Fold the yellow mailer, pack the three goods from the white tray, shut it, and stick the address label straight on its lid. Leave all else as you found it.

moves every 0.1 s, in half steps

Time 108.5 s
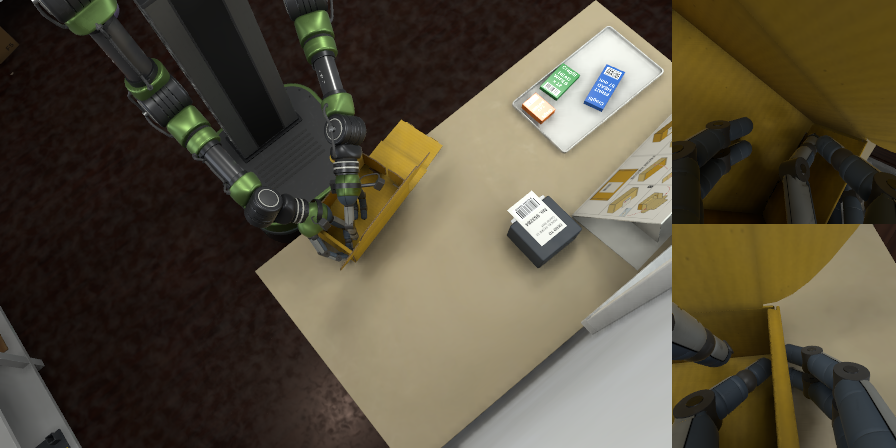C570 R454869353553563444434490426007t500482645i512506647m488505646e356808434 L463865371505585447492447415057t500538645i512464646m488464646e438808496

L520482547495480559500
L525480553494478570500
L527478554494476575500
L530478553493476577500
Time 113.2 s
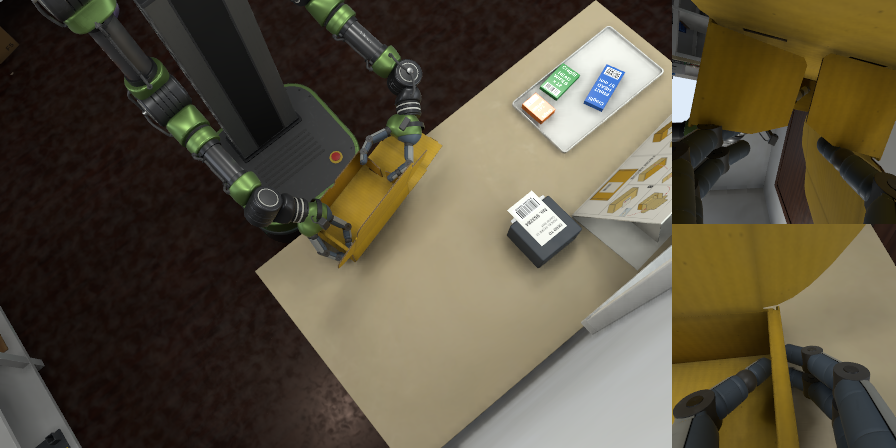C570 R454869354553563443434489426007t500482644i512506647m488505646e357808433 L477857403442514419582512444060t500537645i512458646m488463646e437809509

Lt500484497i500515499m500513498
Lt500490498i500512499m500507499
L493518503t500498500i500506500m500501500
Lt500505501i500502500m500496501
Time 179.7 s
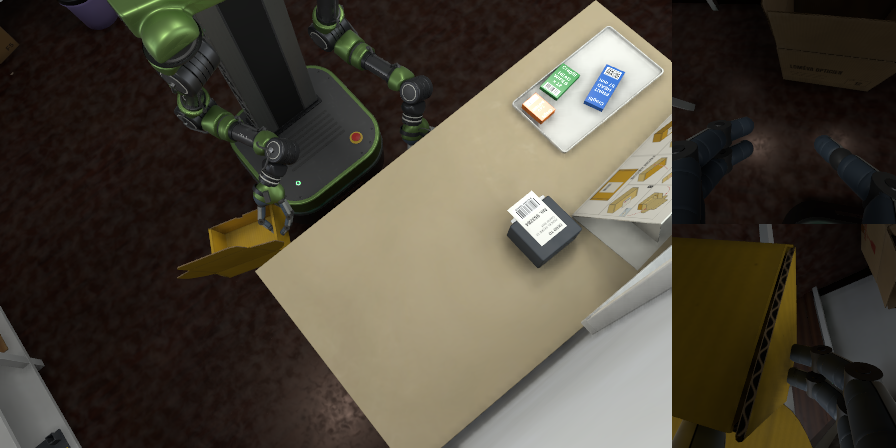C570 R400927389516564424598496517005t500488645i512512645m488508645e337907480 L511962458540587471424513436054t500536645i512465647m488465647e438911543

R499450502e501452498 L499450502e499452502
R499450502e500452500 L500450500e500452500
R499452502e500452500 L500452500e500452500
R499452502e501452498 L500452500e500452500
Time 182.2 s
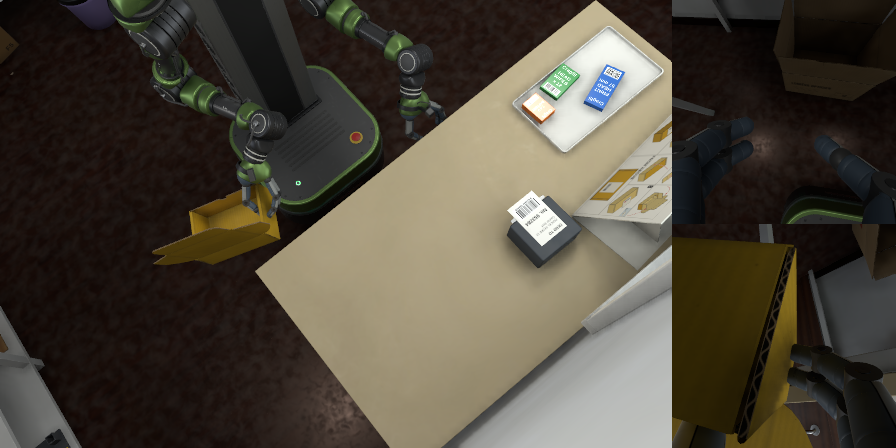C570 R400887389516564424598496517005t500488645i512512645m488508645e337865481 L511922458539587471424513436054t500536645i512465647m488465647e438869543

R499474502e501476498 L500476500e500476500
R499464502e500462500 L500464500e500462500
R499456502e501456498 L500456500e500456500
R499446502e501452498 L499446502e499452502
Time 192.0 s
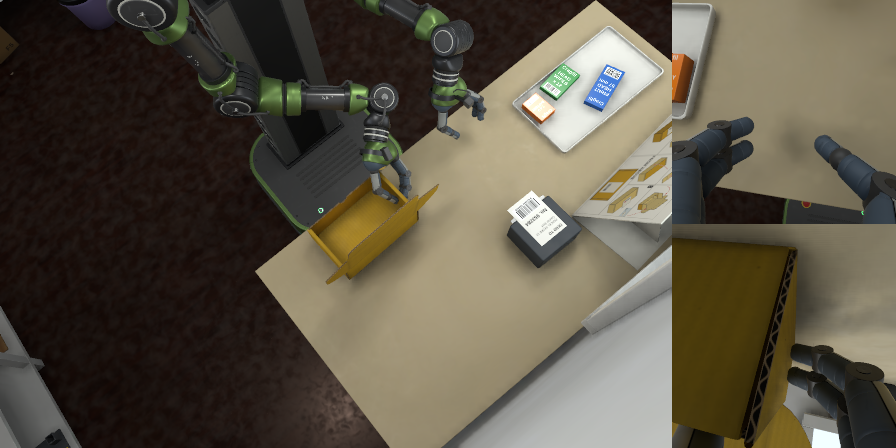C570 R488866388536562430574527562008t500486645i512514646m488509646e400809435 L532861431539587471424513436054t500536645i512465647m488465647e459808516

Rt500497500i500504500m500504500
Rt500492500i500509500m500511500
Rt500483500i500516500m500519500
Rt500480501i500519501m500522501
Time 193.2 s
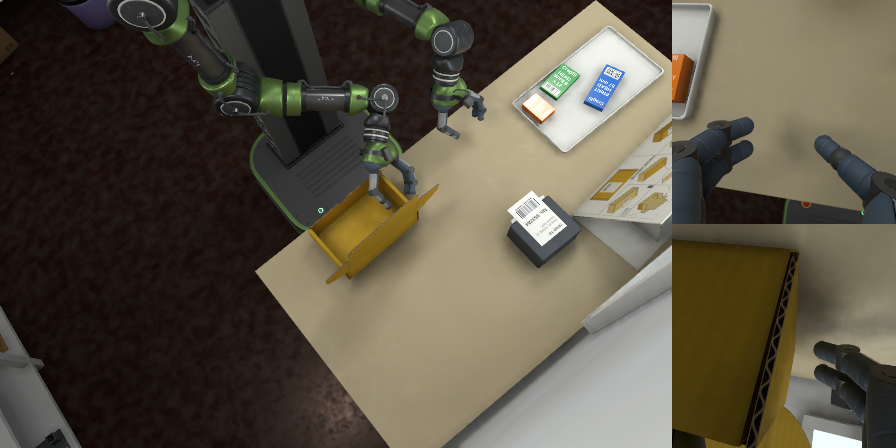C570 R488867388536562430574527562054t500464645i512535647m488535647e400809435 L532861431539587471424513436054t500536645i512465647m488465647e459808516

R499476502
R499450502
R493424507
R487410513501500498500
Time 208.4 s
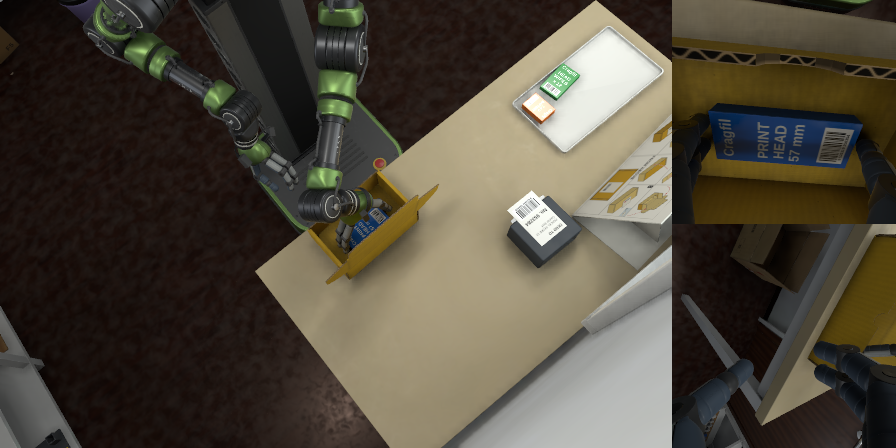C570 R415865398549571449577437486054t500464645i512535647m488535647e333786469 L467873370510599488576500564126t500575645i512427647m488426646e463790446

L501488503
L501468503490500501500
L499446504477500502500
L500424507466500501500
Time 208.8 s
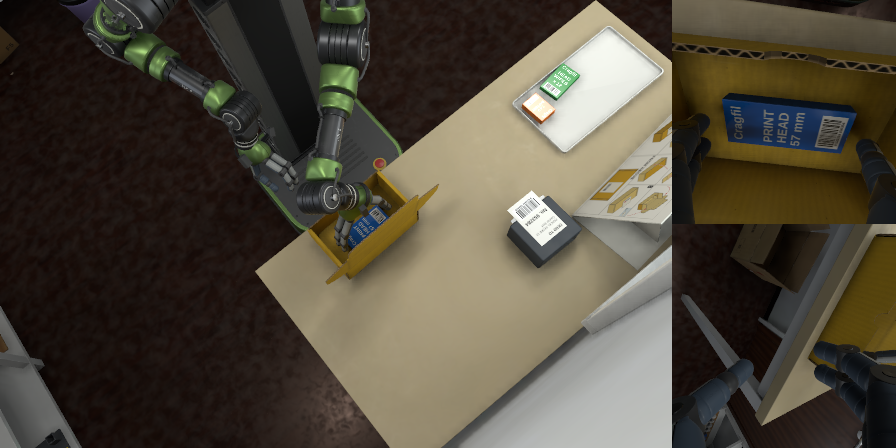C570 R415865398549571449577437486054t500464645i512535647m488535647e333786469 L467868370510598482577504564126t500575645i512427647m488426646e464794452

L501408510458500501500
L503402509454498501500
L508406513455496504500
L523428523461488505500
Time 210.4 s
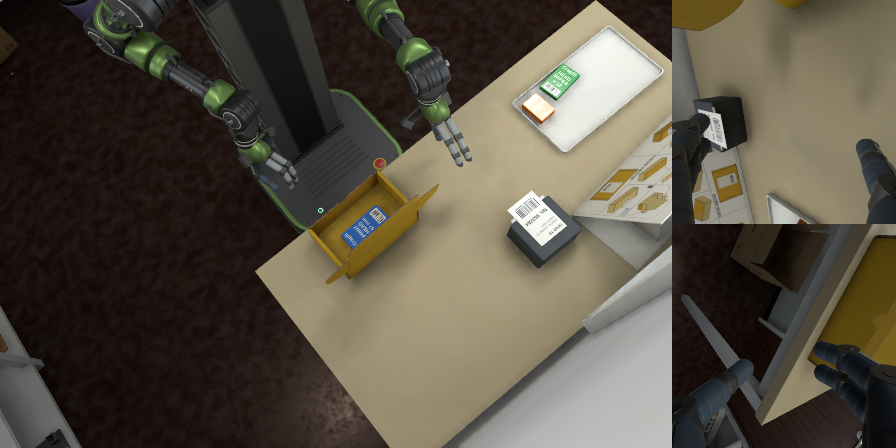C570 R416865399549571449577437487054t500464645i512535647m488535647e333786469 L523849412534578447461562567126t500575645i512427647m488426646e472810505

L617512577487422530500
L616512578486422529500
L616510578485422531500
L618510580483422530500
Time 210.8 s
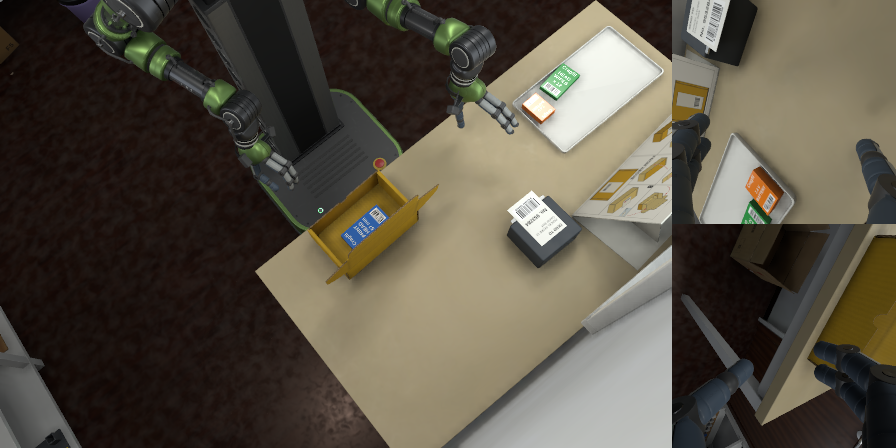C570 R416865399549571449577437487054t500464645i512535647m488535647e333786469 L545851426541581458423555532126t500575645i512427647m488426646e473810503

L619508581483424530500
L618508582485424531500
L618506582484424532500
L619504585484426535500
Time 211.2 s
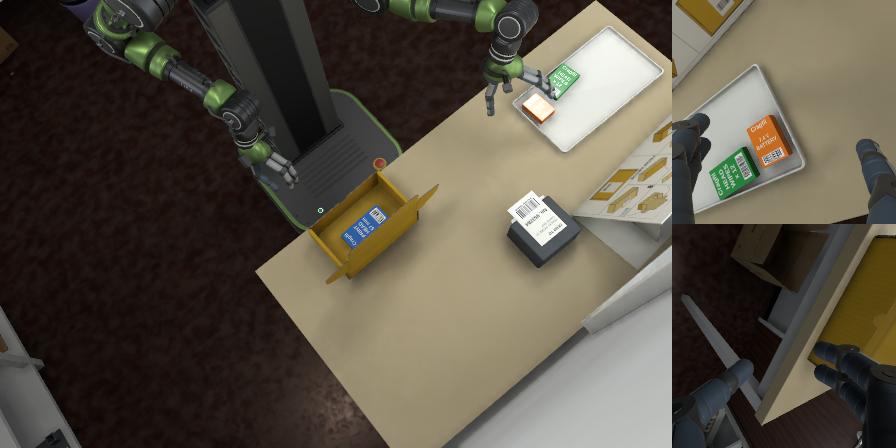C570 R416865399549571449577437487054t500464645i512535647m488535647e333786469 L567853441541586470409539486126t500575645i512427647m488426646e481809499

L618504587484428535500
L617500588484430535500
L609500586484434535500
L592498575486444532500
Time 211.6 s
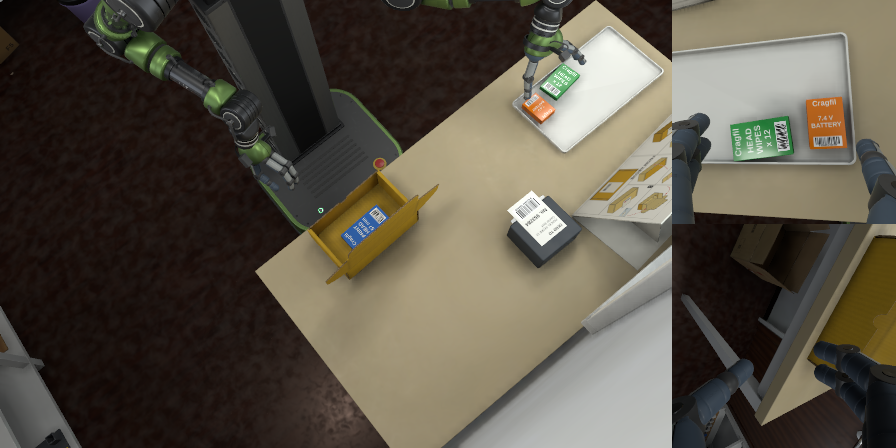C570 R416865399549571449577437487054t500464645i512535647m488535647e333786469 L585853455533591476416517449126t500575645i512427647m488426646e498806497

L571496559491458525500
L541496536496474514500
hold
L502498504
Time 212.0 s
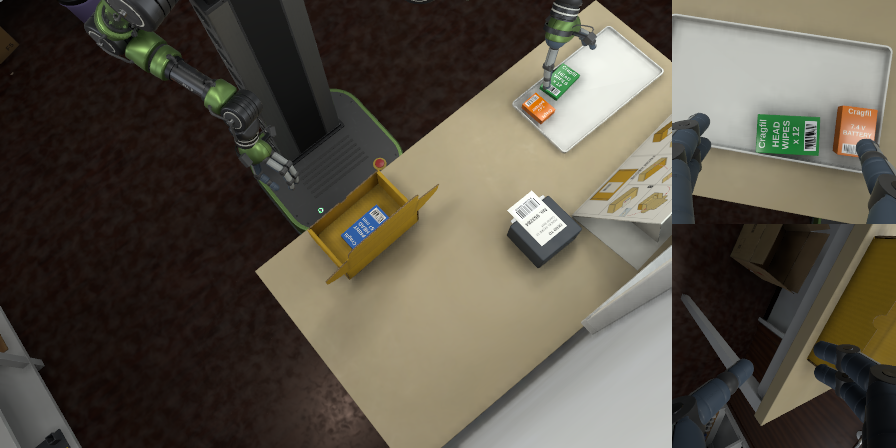C570 R416865399549571449577437487054t500464645i512535647m488535647e333786469 L595853464527594478427505432126t500575645i512427647m488426646e507803498

hold
L498498499
hold
hold
hold
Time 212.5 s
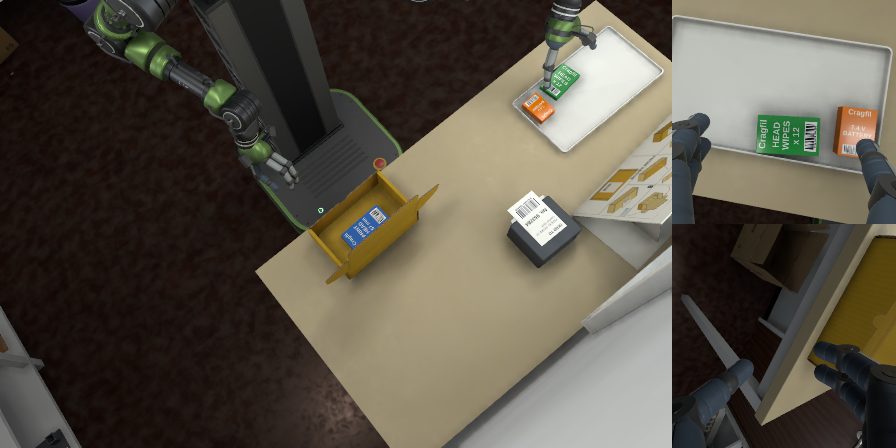C570 R416865399549571449577437487054t500464645i512535647m488535647e333786469 L595853463527594478426506432126t500575645i512427647m488426646e507803498

L496500499
hold
L497498498
hold
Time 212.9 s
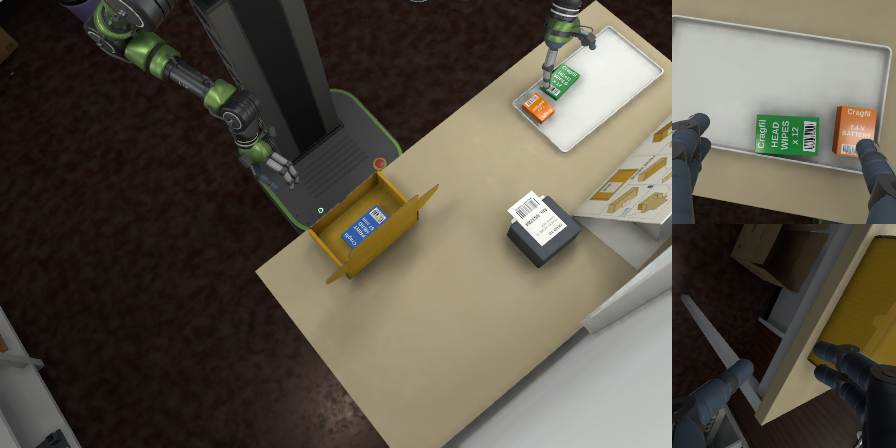C570 R416865399549571449577437487054t500464645i512535647m488535647e333786469 L594853463527594478426506432126t500575645i512427647m488426646e507804498

hold
hold
L497514501499498504500t500491500i500508500m500510500
L496530502502496508500t500487500i500512500m500513500
L496542502502496511500t500488500i500511500m500512500
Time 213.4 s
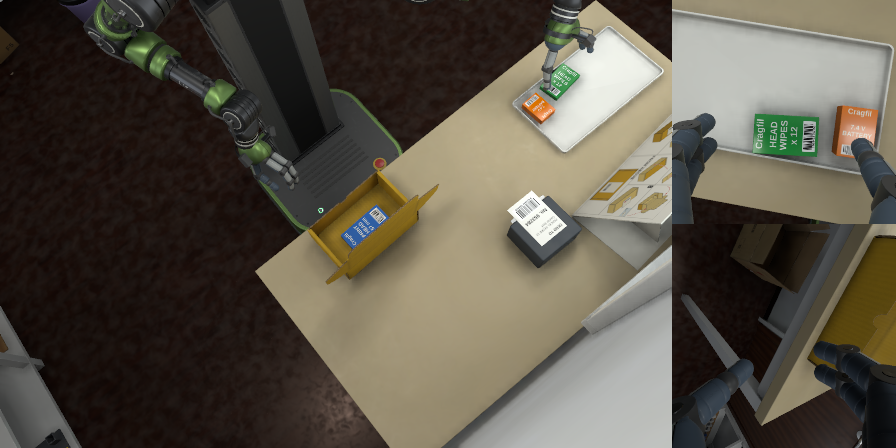C570 R416865399549571449577437487054t500464645i512535647m488535647e333786469 L594856463525594479427504432117t500568646i512434647m488435647e507803498

L499542502503496509500t500496500i500499499m500501500
L497542501503496509500t500495501i500503500m500504501
L497542501503496509500t500497500m500503500
L497538501
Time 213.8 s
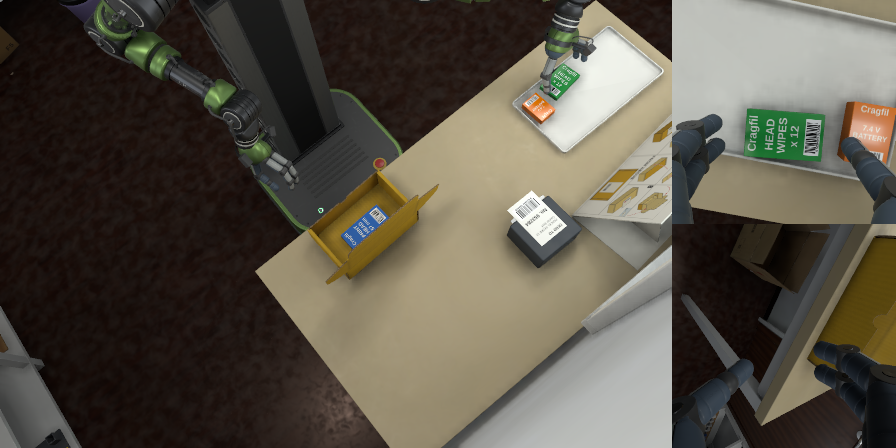C570 R416865399549571449577437487054t500464645i512535647m488535647e333786469 L594864463519596481429501430104t500560646i512439647m488440647e510802498

L499536502t500500499i500501500m500500499
L497536501t500495501i500504501m500504501
L497532501t500499500i500502500m500501500
L497520501t500497500m500503500
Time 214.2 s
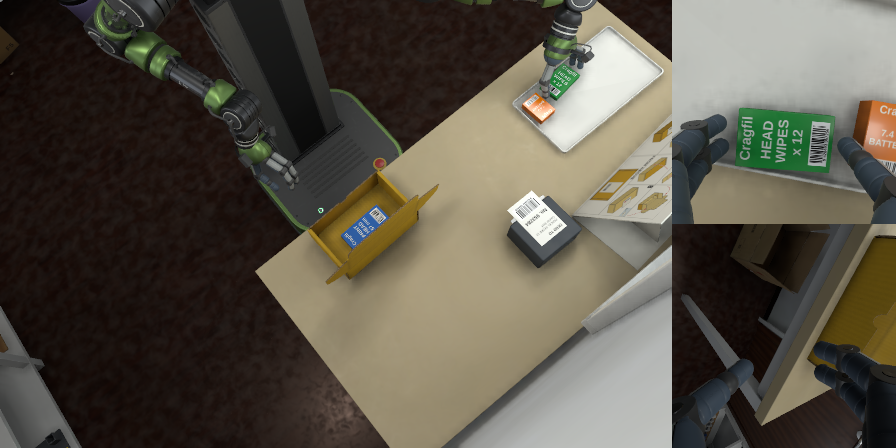C570 R416865399549571449577437487054t500464645i512535647m488535647e333786469 L594871463518597482429500430098t500557646i512442647m488443647e512801497

Lt500502499m500499499
Lm500499500
Lt500502500m500498500
hold
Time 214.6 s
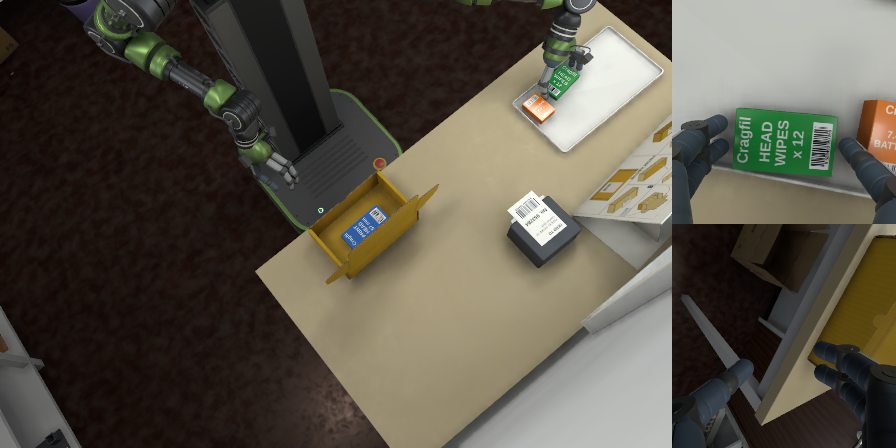C570 R416865399549571449577437486054t500464645i512535647m488535647e333786469 L594872463519597482429500430100t500559645i512442647m488443646e512801497

L500500500t500495500i500503499m500505500
Lt500488500i500511500m500512500
Lt500488500i500511500m500513500
Lt500488500i500512500m500513500
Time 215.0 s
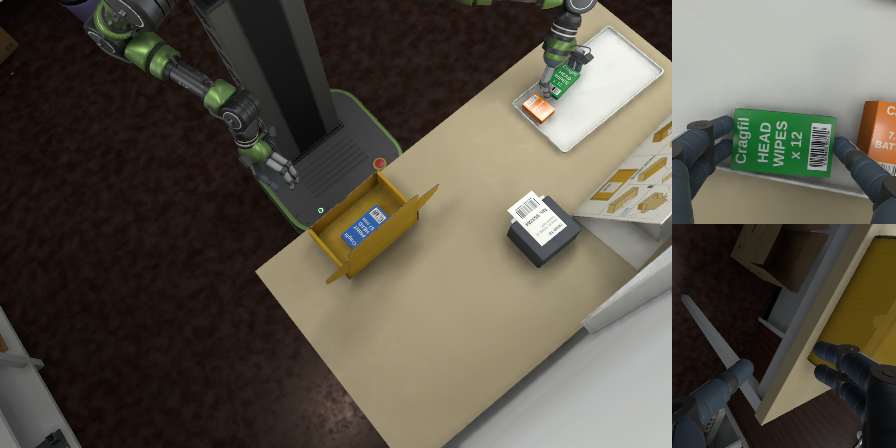C570 R416865399549571449577437487054t500464645i512535647m488535647e333786469 L594872463519597482429501430086t500552645i512449647m488448646e512801497

Lt500498500i500501500m500502501
Lt500494500i500504500m500505501
L497500501t500489500i500507500m500508501
Li500508500
Lt500487500i500511500m500511500
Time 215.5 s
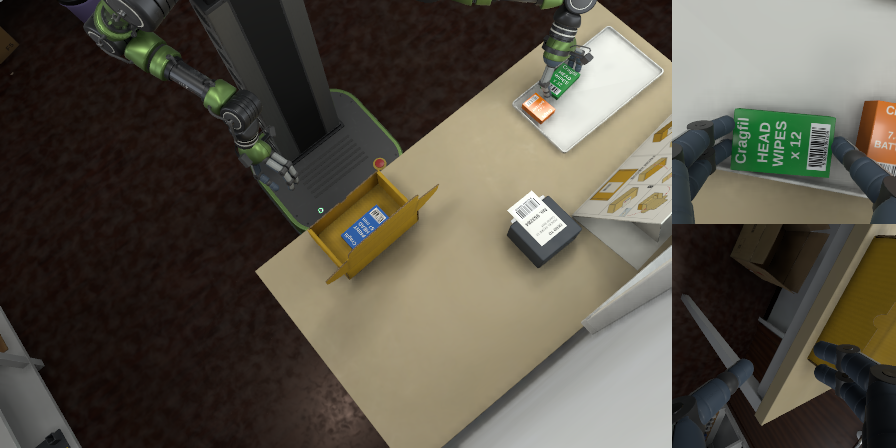C570 R416865399549571449577437487054t500464645i512535647m488535647e333786469 L594872463519597482429501430084t500550645i512449646m488449646e512801497

Lm500512500
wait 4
L497476501
L498450499
L497426498
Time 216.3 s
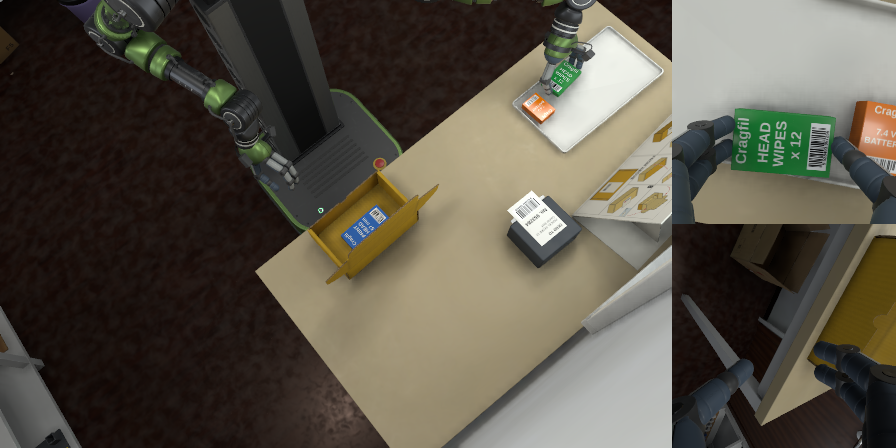C570 R416865399549571449577437487054t500464645i512535647m488535647e333786469 L594868463519597482429501430084t500550645i512449646m488449646e511802497

L489422491
L474442478502500501500
L457466460503500502500
L432488439505500503500
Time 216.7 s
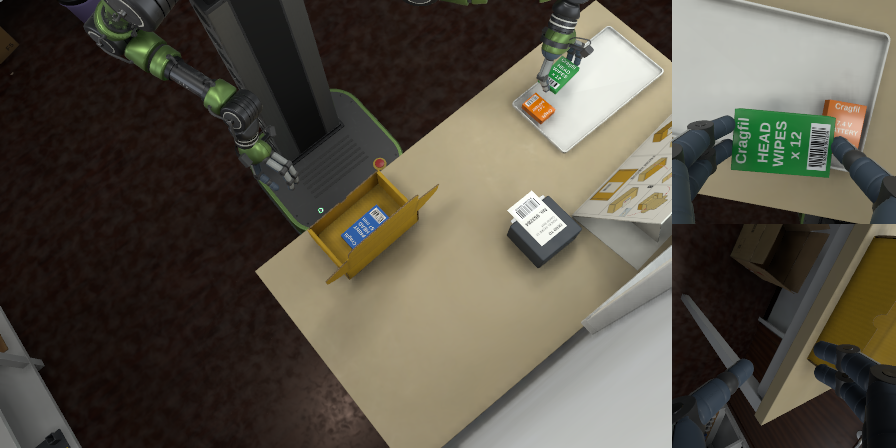C570 R416865399549571449577437487054t500464645i512535647m488535647e333786469 L589857458518597483429501430084t500550645i512449646m488449646e507803497

L415496422505502503500
L401498411506502502500
L392498405506502502500
L388496405506502502500
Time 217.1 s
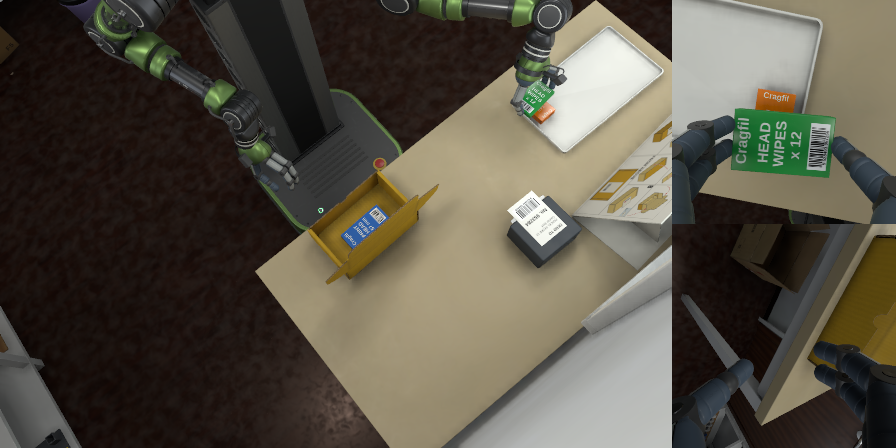C570 R416865399549571449577437486054t500464645i512535647m488535647e333786469 L571857442517598487428503430084t500550645i512449646m488449646e496807494

L388494408504502501500
L388492408503502499500
L387492409
L385490413502502501500
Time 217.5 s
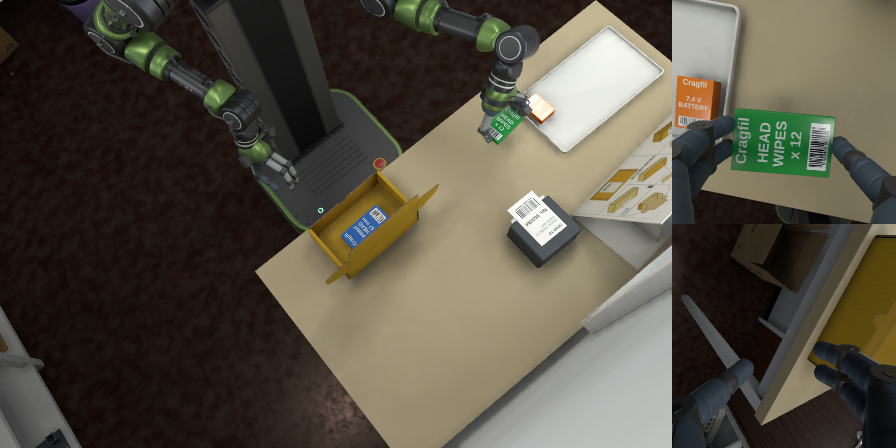C570 R416865399549571449577437486054t500464645i512535647m488535647e333786469 L550856425517598490428505431084t500550645i512449646m488449646e486808494

L384488414500502500500
L383484416
L382484418
L381482419497502501500
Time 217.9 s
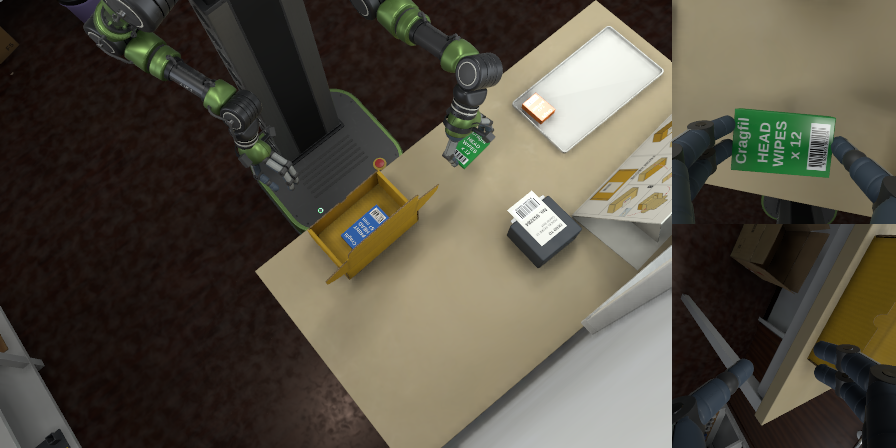C570 R416865399549571449577437486054t500463645i512535647m488535647e333786469 L529854410517598490427506432084t500550645i512449646m488449646e480809495

L380482421496502499500
L380482424494504501500
L380482424494504501500
L380484424494504501500
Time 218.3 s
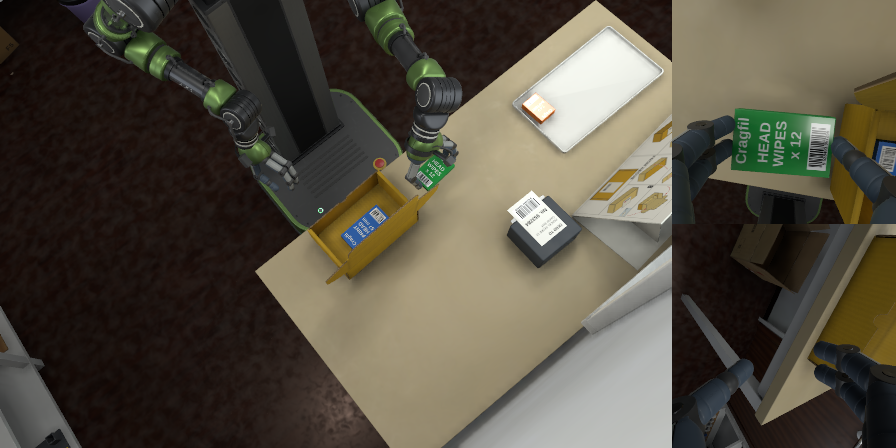C570 R416865399549571449577437486054t500464645i512535647m488535647e333786469 L507850395517598488426505433084t500550645i512449646m488449646e478809493

L377486424493502500500
L376490426492502502500
L377492429493504503500
L380494428494504501500
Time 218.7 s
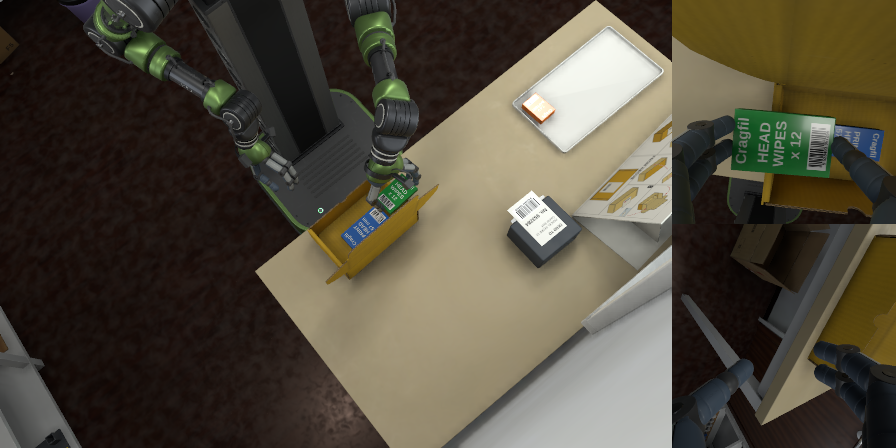C570 R415865399549571449577437486054t500464645i512535647m488535647e333786469 L485849381517597484425502434084t500550645i512449646m488449646e476808487

L385496432494504501500
L401496442493504500500
L426496456
L456498476
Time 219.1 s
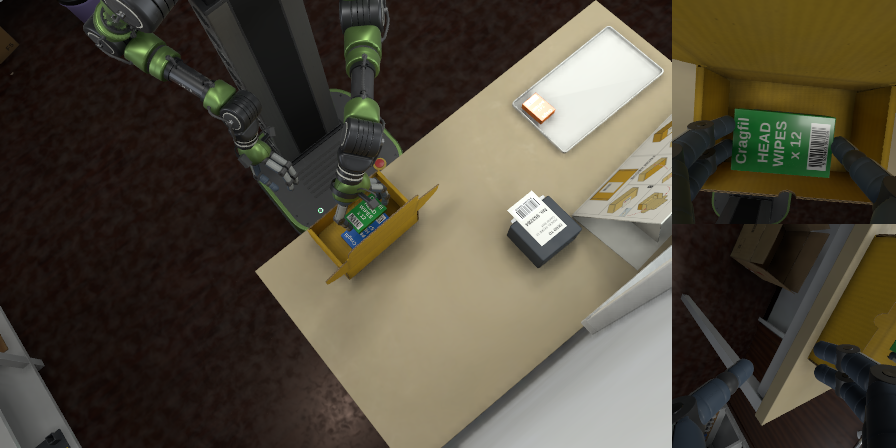C570 R415865398549571449577437486054t500464645i512535647m488535647e333786469 L468848371517597481424501436084t500550645i512449646m488449646e473807479

hold
hold
L501498503
hold
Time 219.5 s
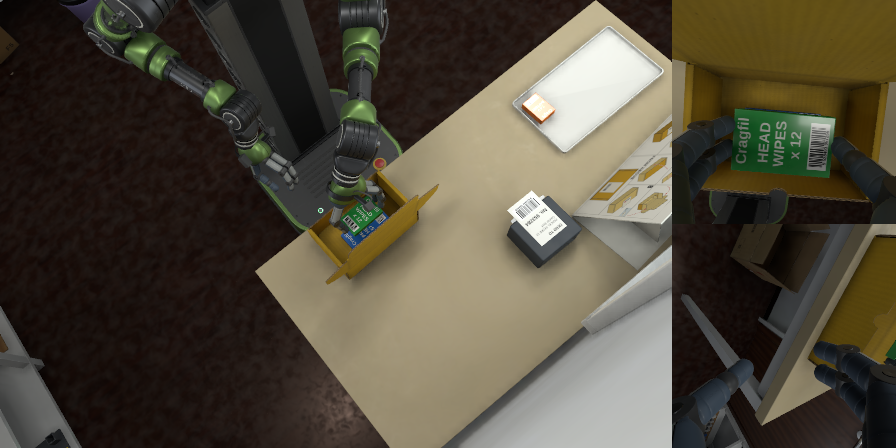C570 R415865399549571449577437486054t500464645i512535647m488535647e333786469 L467848370517597481424500436084t500550645i512449646m488449646e473806478

hold
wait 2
L502498504
hold
hold
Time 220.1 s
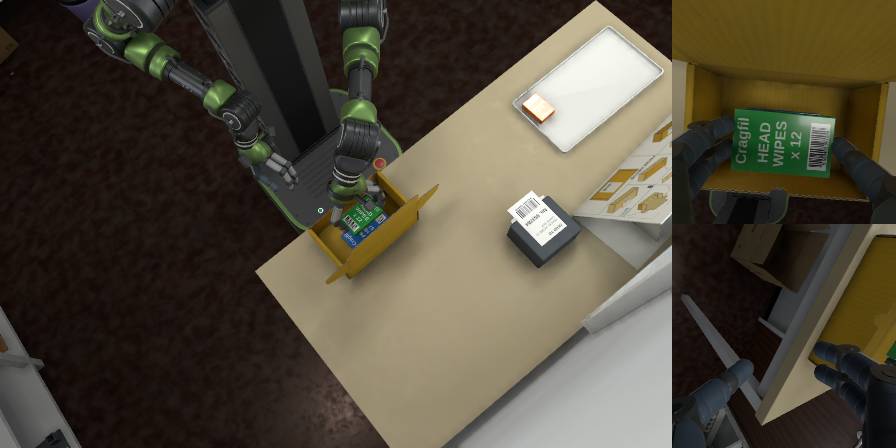C570 R415865399549571449577437486054t500464645i512535647m488535647e333786469 L467848370517597480423500436084t500550645i512449646m488449646e473806478

hold
L501526503
L499552502
L499572502
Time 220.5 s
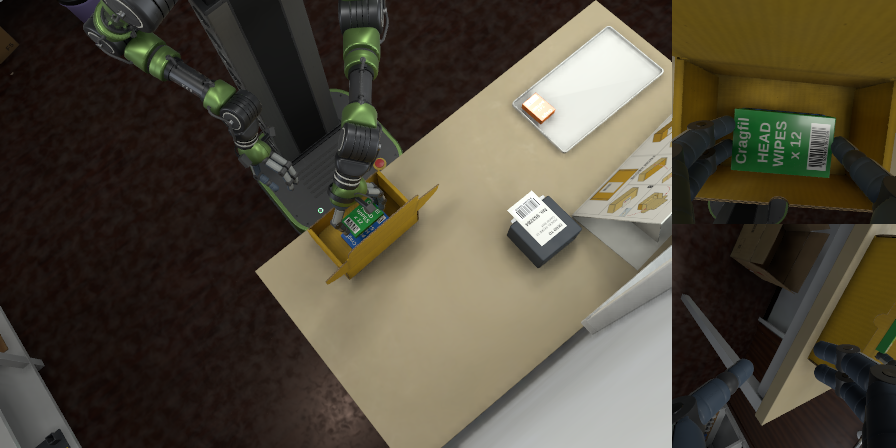C570 R415865399549571449577437486054t500464645i512535647m488535647e333786469 L467854370517597481424500436084t500550645i512449646m488449646e473807479

L499574502
L501566503
L499556502
L499542502
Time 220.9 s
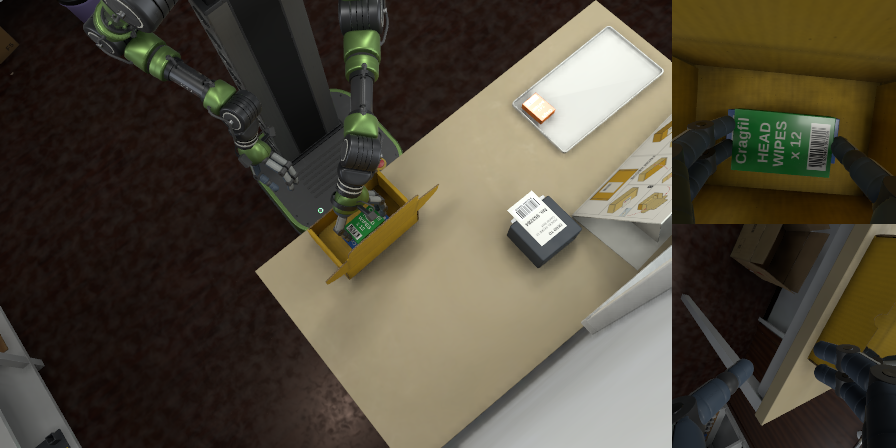C570 R415865399549571449577437486054t500464645i512535647m488535647e333786469 L466866370517597481424500436084t500550645i512449646m488449646e473807479

L499530502
hold
L501506503
hold
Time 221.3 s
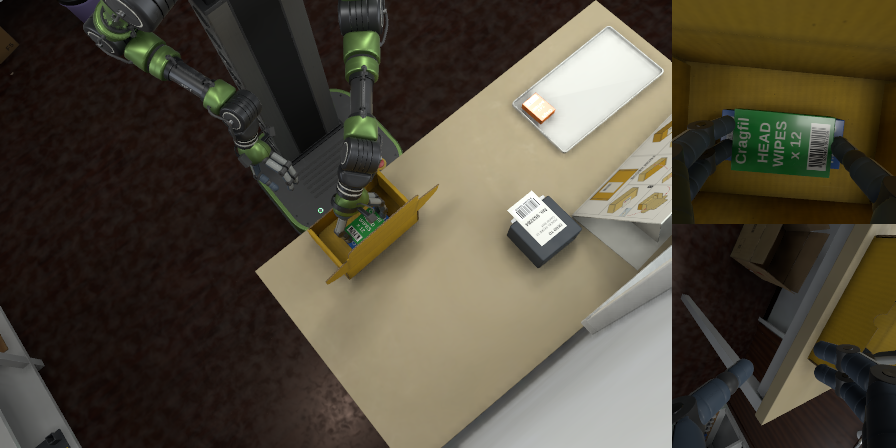C570 R415865399549571449577437486054t500464645i512535647m488535647e333786469 L466868370517597481424501436084t500550645i512449646m488449646e473806478

hold
Lt500494500i500505500m500505500
Lt500499500i500500501m500500501
Lt500502500i500498500m500498500
Lt500503500i500497500m500497500
Lt500504500i500497500m500496500
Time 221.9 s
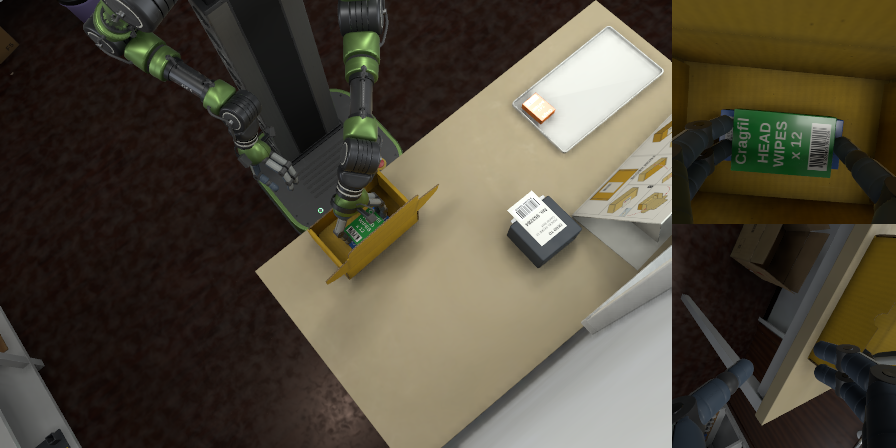C570 R415865399549571449577437486054t500464645i512535647m488535647e333786469 L466868370517597481423501436089t500553645i512447647m488448646e473806478

Lt500508500i500493500m500492500
Li500495500m500491501
Lt500504500i500497500m500490501
Lm500491501
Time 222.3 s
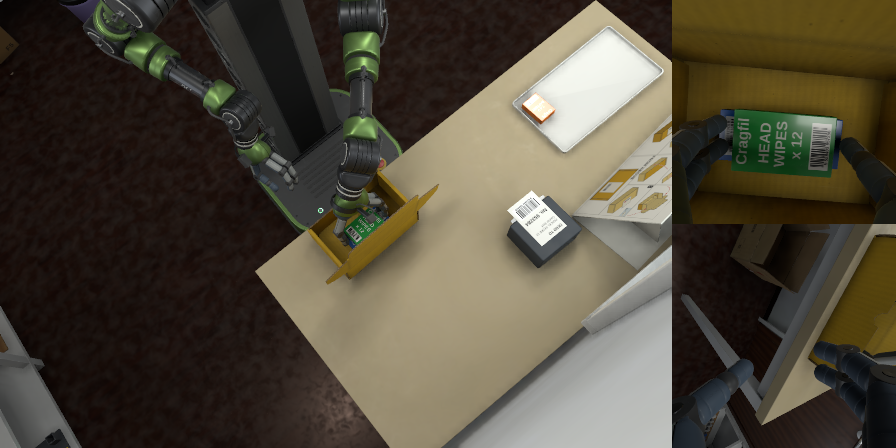C570 R415865399549571449577437486054t500464645i512535647m488535647e333786469 L466868370517597481424501436102t500560645i512442647m488441646e473806478

hold
L503500502m500499500
L502494501m500502500
L502480501
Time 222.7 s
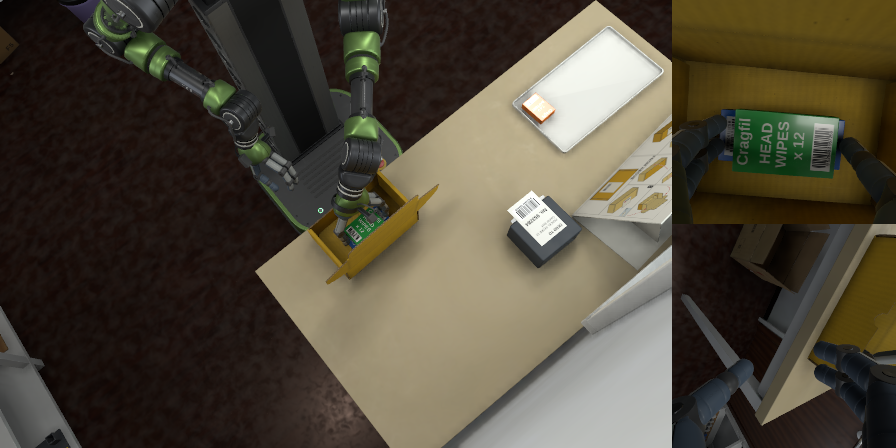C570 R415865399549571449577437486054t500464645i512535647m488535647e333786469 L466868370517597481424501436103t500560645i512442647m488439647e473807478

L501458503m500503500
L501432503
L501412503
L503406502m500501500
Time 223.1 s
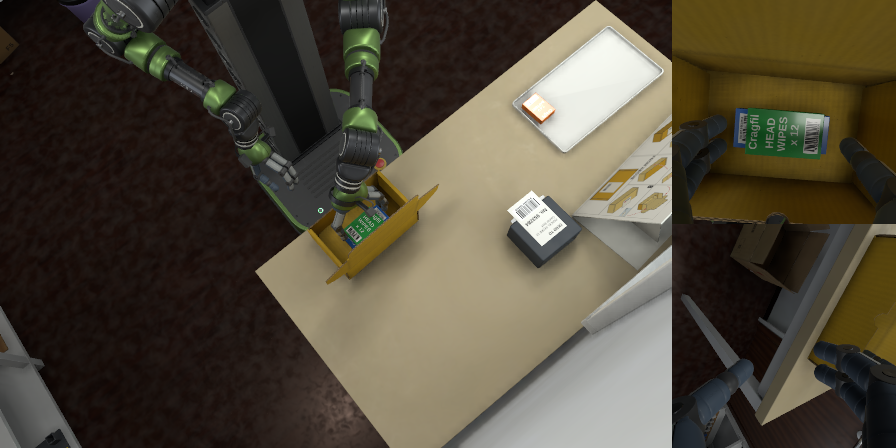C570 R415865399549571449577437486054t500464645i512535647m488535647e333786469 L466856370517597480423500436102t500560645i512442647m488441647e473807479

L510414507
L527436518502500501500
L550466530504500501500
L576492545
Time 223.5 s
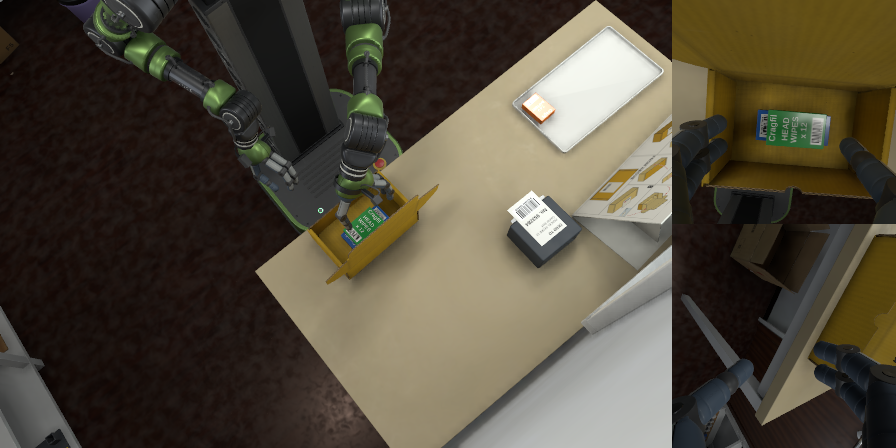C570 R415865398549571449577437486054t500464645i512535647m488535647e333786469 L472846374516597482423501436102t500560645i512442647m488441647e474807480

L599506560504502501500
L616512571506502502500
L624514577
L626514578504500501500
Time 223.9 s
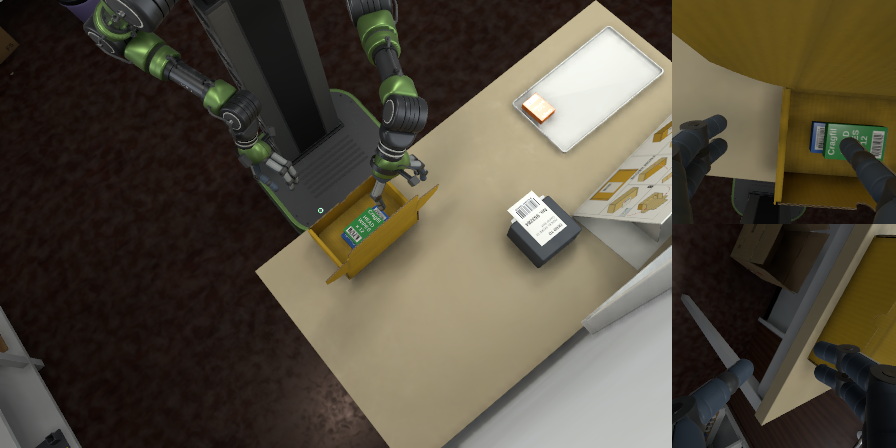C570 R416865399549571449577437486054t500464645i512535647m488535647e334786469 L493848386515598484423501437102t500560645i512442647m488441647e477808488

L625512580504500498500
L625510580504500498500
L624512581
L624510581
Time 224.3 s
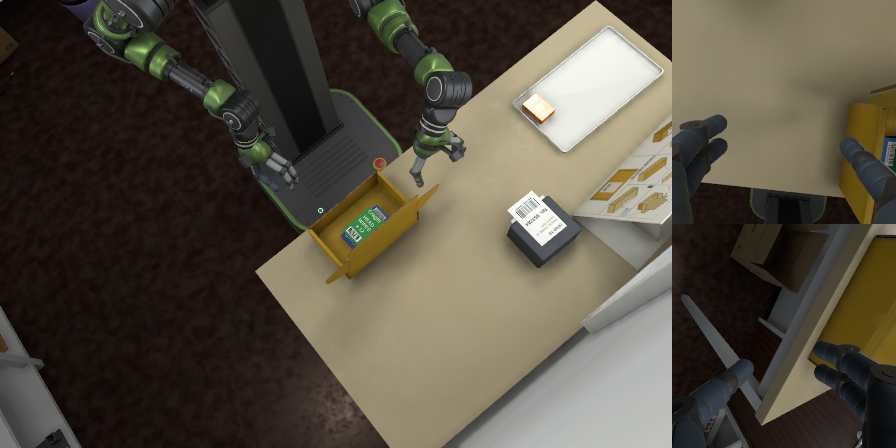C570 R416865399549571449577437486054t500463645i512535647m488535647e333786469 L516850401515598485423503437102t500560645i512442647m488441647e478809493

L623508583
L622508585499500497500
L622508585
L622506585498500496500
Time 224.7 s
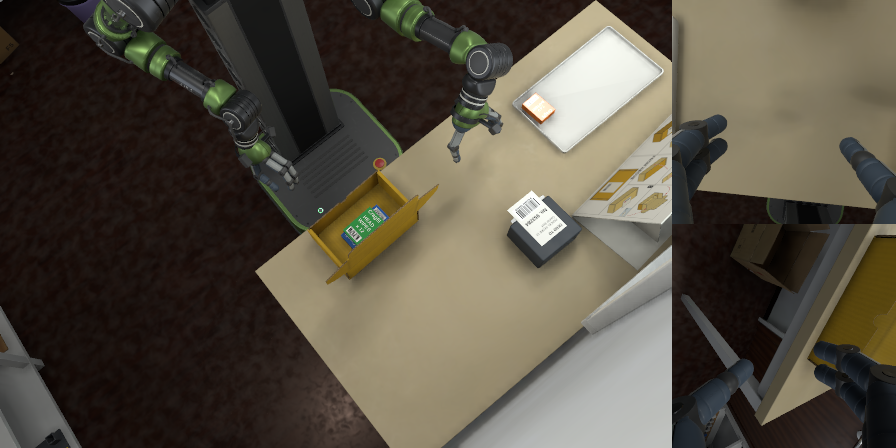C570 R416865399549571449577437487054t500464645i512535647m488535647e333786469 L538852416516597484422502437102t500560645i512442647m488441647e481809495

L622506585498500496500
L620504586496500495500
L619506588496500495500
L618504587496500495500
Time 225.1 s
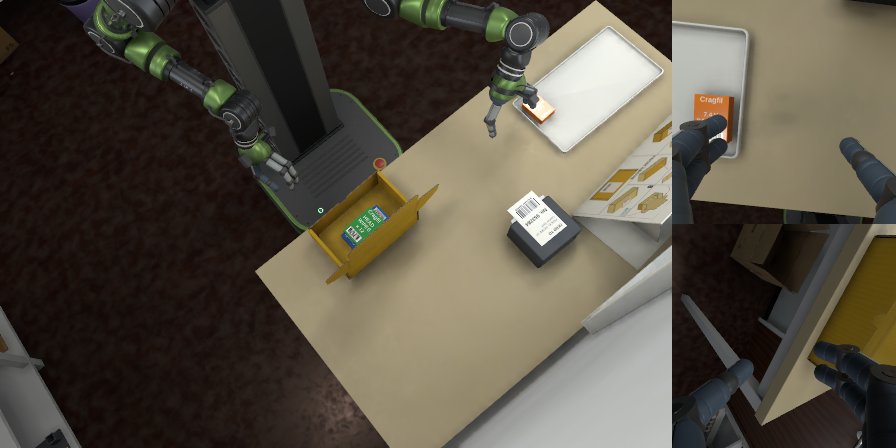C570 R416865399549571449577437487054t500464645i512535647m488535647e333786469 L558853429518597481422502437102t500560645i512442647m488441647e488808494

L616504586496500495500
L604502578496500495500
L584500565496500495500
L557498545
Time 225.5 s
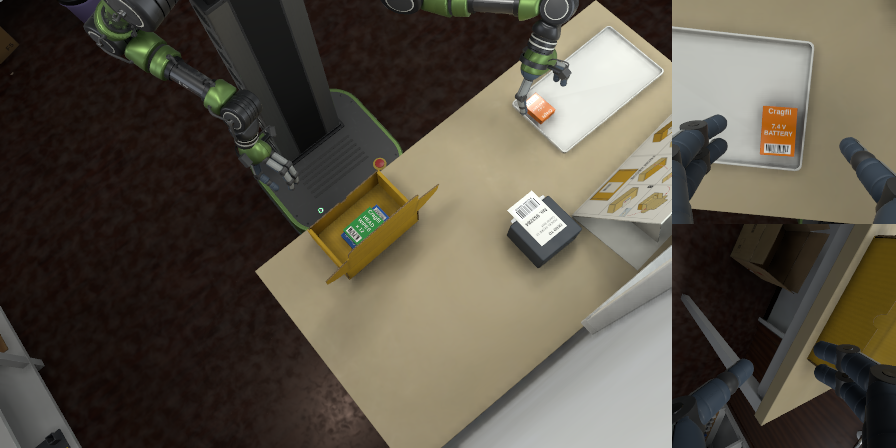C570 R416865399549571449577437487054t500464645i512535647m488535647e333786469 L579853445520595478422502437102t500560645i512442647m488441647e498806494

L528498523
hold
L499498502
L497498501498498499500
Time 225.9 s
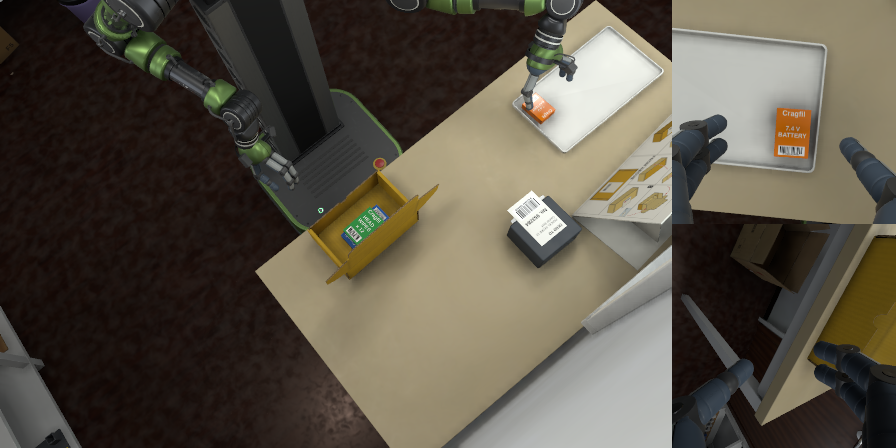C570 R416865399549571449577437486054t500464645i512535647m488535647e333786469 L581853446521595478422502437102t500560645i512442647m488441647e501805494

hold
hold
L500498500500500500500
L498504499t500491500i500508500m500508500
L497516498502500501500t500487500i500512500m500512500
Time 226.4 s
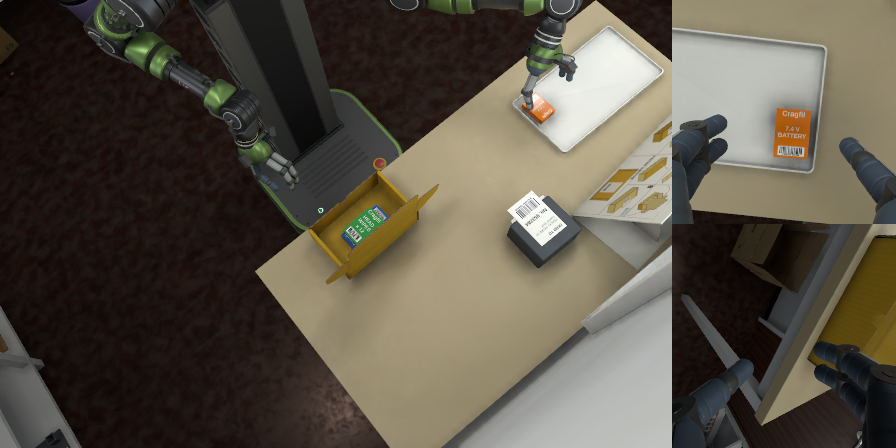C570 R416865399549571449577437487054t500464645i512535647m488535647e333786469 L581854446521595477423502437099t500558645i512443647m488442647e500805495

L492526497502500504500t500487500i500512500m500512500
L491530496502498504500t500487500i500512500m500512500
L491528496502498504500t500489500i500512500m500512500
L491530499502498504500t500495500i500505500m500505500
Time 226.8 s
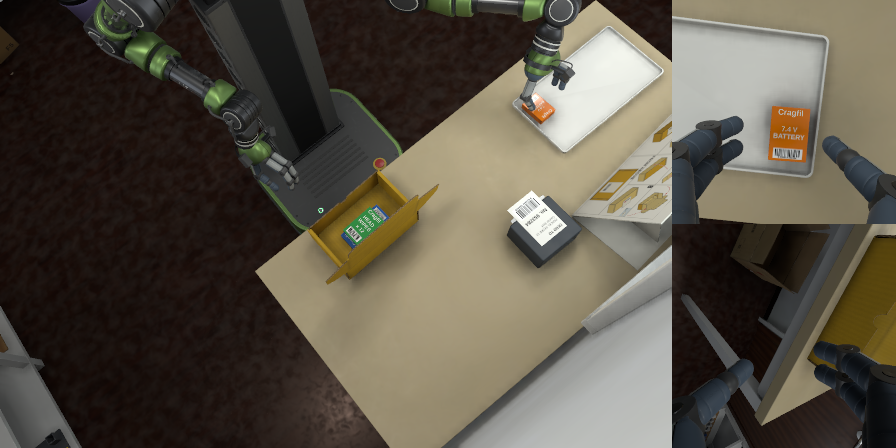C570 R416865399549571449577437486054t500464645i512535647m488535647e333786469 L580859446519596479423501436067t500542645i512458647m488457647e500805494

L492530497t500496500i500505500m500505500
L492532497501498503500t500497500i500502500m500502500
L492532497501500503500t500493500i500505500m500505500
L496536499t500498500i500501500m500501500
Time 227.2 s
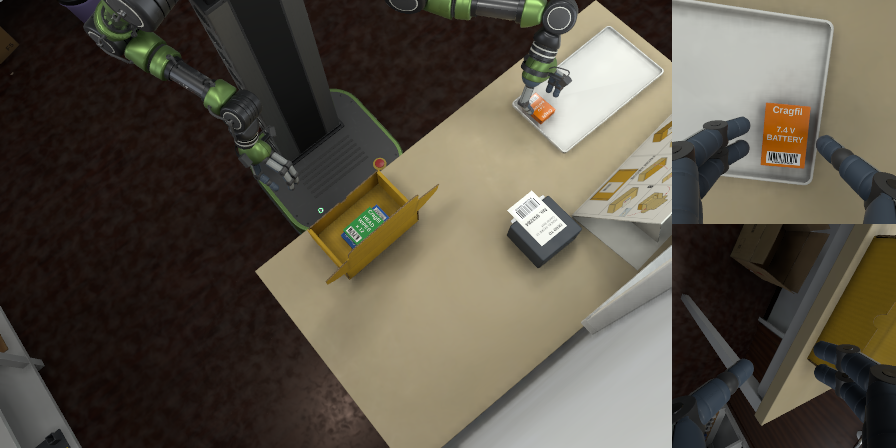C570 R416865399549571449577437486054t500464645i512535647m488535647e333786469 L579864445517596480424500435060t500538645i512462647m488461647e501805494

L501530503t500501500i500501500m500501500
L506522506
L511510509
L513504513
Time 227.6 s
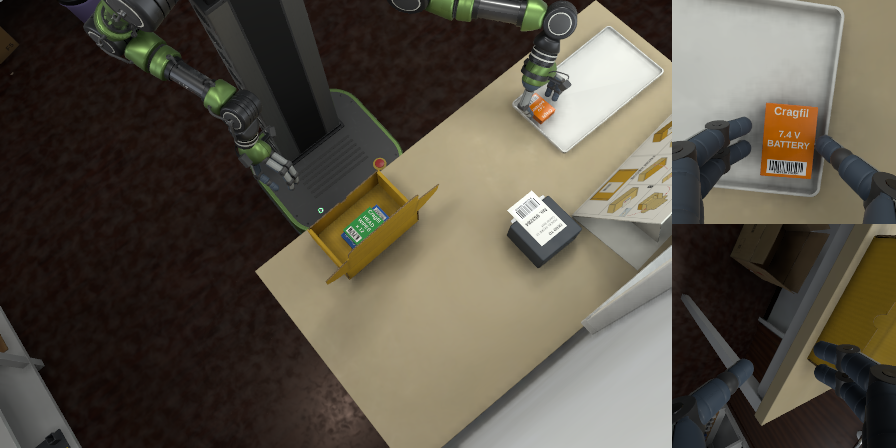C570 R416865399549571449577437486054t500464645i512535647m488535647e333786469 L580869446517597480423500436058t500538645i512463647m488463647e502805494

L510506511
L503514507
L497516501
hold
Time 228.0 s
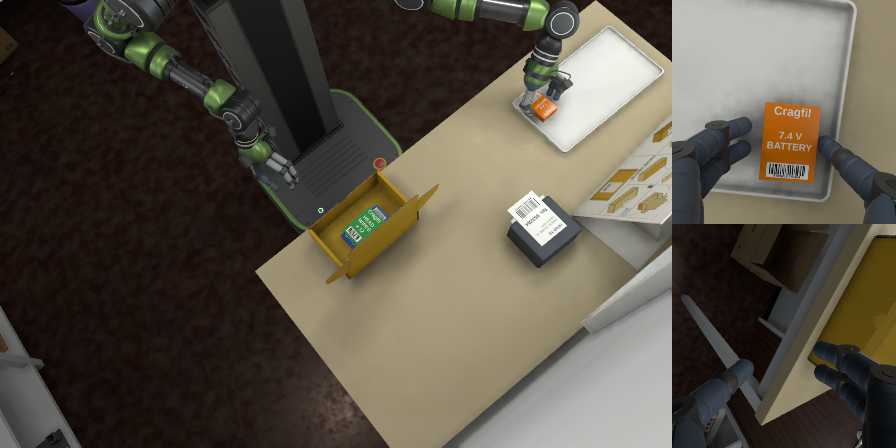C570 R416865399549571449577437486054t500464645i512535647m488535647e333786469 L581872447516597480423500436058t500538645i512463647m488463647e503804494

hold
hold
Lt500496500i500504500m500504500
Lt500488500i500512500m500512500
